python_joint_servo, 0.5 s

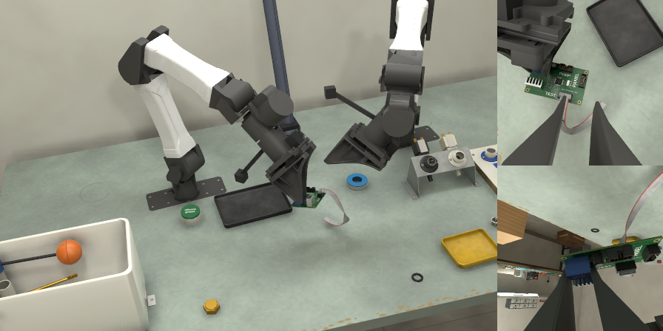R joints 39 -18 126 22 91 -18, 342 -94 147, 60 47 -65, -75 62 -25, 20. L joints 32 10 90 64 56 86, 303 -8 203, -9 -61 -79, -77 55 -33, 28. Camera 1252 -405 984, -77 18 -61, 28 96 -8
right.servo_j([0.677, -0.316, 2.201, 0.389, 1.583, -0.319])
right.gripper.move(0.020)
left.servo_j([0.557, 0.170, 1.563, 1.108, 0.969, 1.499])
left.gripper.move(0.028)

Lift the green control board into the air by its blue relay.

right.servo_j([0.691, -0.330, 2.184, 0.399, 1.552, -0.396])
right.gripper.move(0.010)
left.servo_j([0.568, 0.170, 1.579, 1.082, 0.971, 1.510])
